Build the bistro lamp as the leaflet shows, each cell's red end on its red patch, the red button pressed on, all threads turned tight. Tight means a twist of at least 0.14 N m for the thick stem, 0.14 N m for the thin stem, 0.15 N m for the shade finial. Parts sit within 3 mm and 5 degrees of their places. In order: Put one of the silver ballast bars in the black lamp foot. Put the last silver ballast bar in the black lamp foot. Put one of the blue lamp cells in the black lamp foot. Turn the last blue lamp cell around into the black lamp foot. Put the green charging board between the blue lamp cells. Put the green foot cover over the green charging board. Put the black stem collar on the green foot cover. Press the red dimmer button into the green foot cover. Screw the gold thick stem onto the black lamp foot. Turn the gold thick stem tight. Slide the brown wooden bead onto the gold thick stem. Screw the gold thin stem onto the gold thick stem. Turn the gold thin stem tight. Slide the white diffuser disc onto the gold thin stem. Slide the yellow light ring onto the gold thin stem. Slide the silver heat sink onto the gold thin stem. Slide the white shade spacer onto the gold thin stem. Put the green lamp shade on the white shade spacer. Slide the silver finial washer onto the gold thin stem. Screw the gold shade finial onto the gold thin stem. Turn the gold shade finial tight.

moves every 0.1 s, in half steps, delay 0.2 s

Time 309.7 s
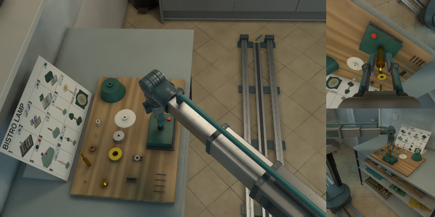C558 R475766403500600500553500415029e492709385

R500500500500348500500
R500500500500346500500
R500500500500346500500
R500500500500346500500
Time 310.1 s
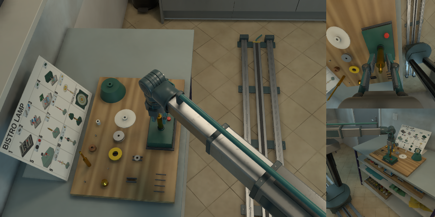C558 R475766403500600500598500481029e492709385

R500500500500348500500
R500500500500348500500
R500500500500348500500
R500500500500348500500
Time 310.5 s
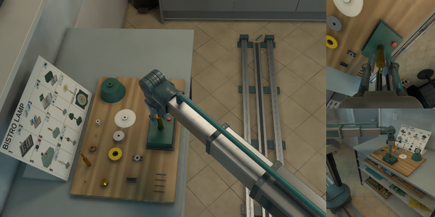C558 R475766403500600500580500561029e492709385

R500500500500348500500
R500500500500348500500
R500500500500348500500
R500500500500346500500
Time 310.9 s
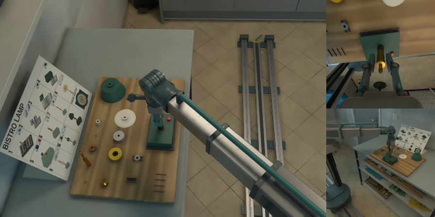C558 R475766403500600500509500600029e492709385

R500500500500346500500
R500500500500348500500
R500500500500348500500
R500500500500348500500
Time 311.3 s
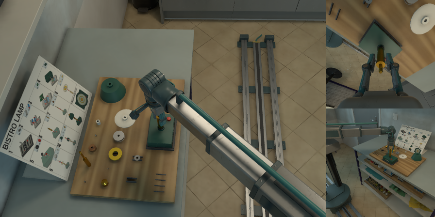C558 R475766403500600500433500574029e492709385

R500500500501348502500
R500500500501354502481
R500500500500388500500
R500500500500430500500
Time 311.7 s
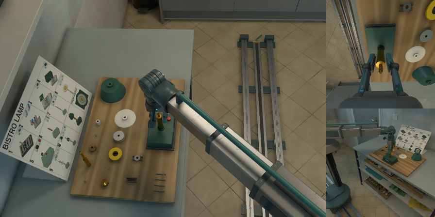C558 R475766403500600500400500500029e491709385

R500500500500466500500
hold
hold
hold
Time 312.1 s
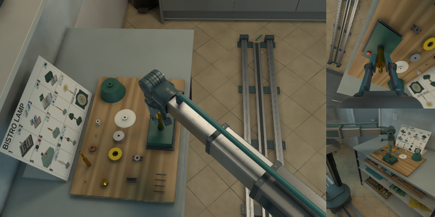C558 R475766403500600500412500453020e492709385

hold
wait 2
R500500500500544500500
R500500500500588500500
R500500500500624500500
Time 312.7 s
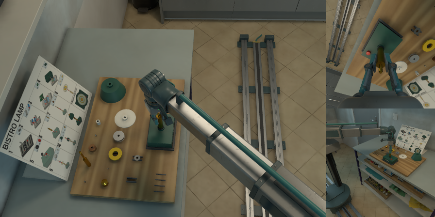C558 R475766403500600500413500451020e492709385

R500500500500638500500
R500500500500642500500
R500500500500644500500
R500500500500644500500
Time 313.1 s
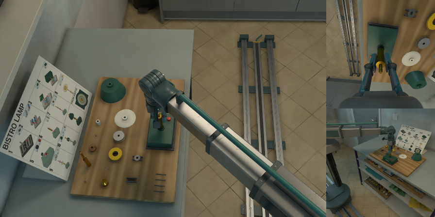C558 R475766403500600500400500503020e492709385

R500500500500644500500
R500500500500644500500
R500500500500644500500
R500500500500644500500
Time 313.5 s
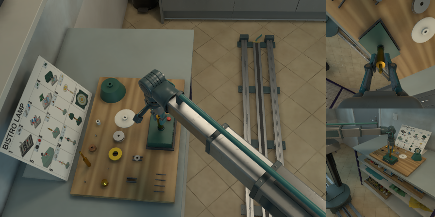C558 R475766403500600500431500573020e491709385

R500500500500644500500
R500500500500646500500
R500500500500646500500
R500500500500646500500
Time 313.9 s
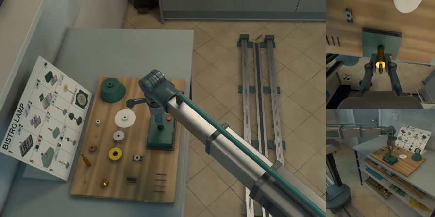C558 R475766403500600500503500600020e491709385

R500500500500644500500
R500500500500644500500
R500500500500640500500
R500500500500616500500
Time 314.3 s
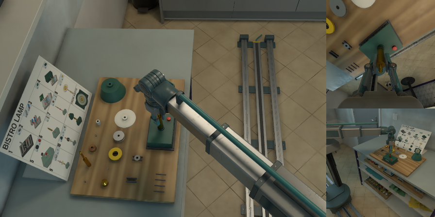C558 R475766403500600500573500568020e492709385

R500500500500588500500
R500500500500564500500
R500500500500554500500
R500500500500550500500
